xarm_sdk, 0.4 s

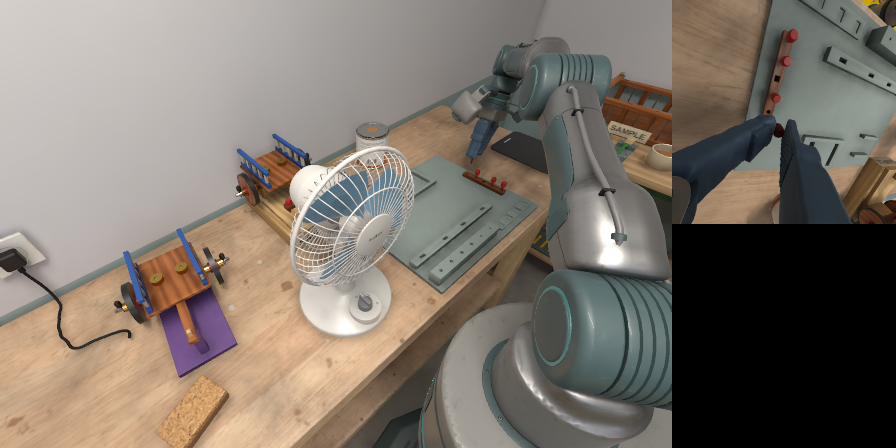R 403 -591 99, 3 34 -94, 14 93 34, 12. Base. Camera 131 303 658, 49 -52 -70, -75 -66 -4
arm.set_servo_cartesian([403.0, -590.7, 98.5, 160.0, -0.9, 171.9])
arm.set_gripper_position(116)
base.move(0.0, 0.0, 0.0)

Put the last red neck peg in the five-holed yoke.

arm.set_servo_cartesian([404.7, -590.7, 69.9, 160.6, -0.7, 171.6])
arm.set_gripper_position(100)
base.move(0.0, 0.1, 0.0)
